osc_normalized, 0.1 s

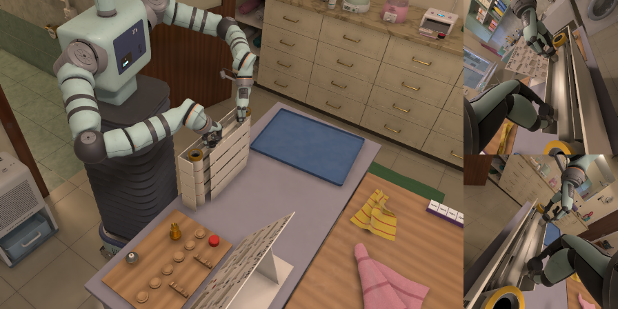R 449 -152 1097, -1 -1 -100, 49 87 -2, 12, tips 13 21 104, 13 56 105, 6 36 57. L 489 15 1098, 0 1 -100, -41 91 1, 12, tips 13 -22 104, 12 -56 106, 6 -37 56. Base. Camera 821 -1034 1968, -23 68 -69, 93 36 4

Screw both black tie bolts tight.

[-0.002, -0.001, 0.001, 0.000, 0.000, -0.328, 1.00, 0.000, 0.000, 0.000, 0.000, 0.000, 0.000, 0.000, 0.000, 0.000, 0.000, 0.000, 0.000, 0.000, 0.005, -0.329, 1.00, 0.000, 0.000, 0.000, 0.000, 0.000, 0.000, 0.000, 0.000, -0.009, 0.000, 0.000, 0.000]
